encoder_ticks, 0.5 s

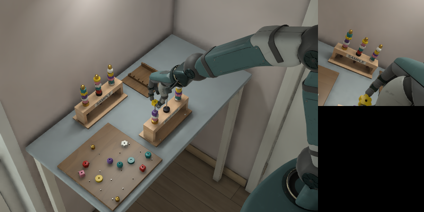R joints -11 11 122 8 20, 559 124 175, 2 21 -98, 100 -8 0, 11, tips 15 28 124, 15 63 126, 7 44 71. Torso joints 581. Base. Camera -91 673 1090, 51 -44 -74, -64 -76 2
1922,2177,3434,2140,2276,11,15,28,124,15,63,126,7,44,71,581,0,0,2048

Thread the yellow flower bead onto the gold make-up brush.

1916,2205,3423,2138,2177,7,15,31,124,15,60,125,7,44,71,581,0,0,2048
